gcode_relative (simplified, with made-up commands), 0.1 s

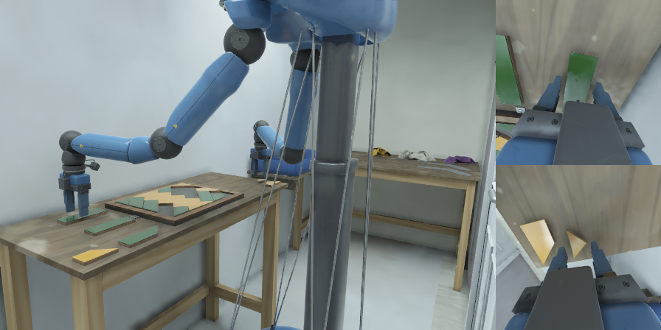R 384 -436 32, 0 0 -100, 100 -4 0, 47. L 601 397 21, 0 0 -100, 100 -1 0, 62. Base. Camera -450 1064 388, 51 -84 -18, -85 -52 2

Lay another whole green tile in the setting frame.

T2 G91 G1 X0.1 Y0.0 Z-3.2
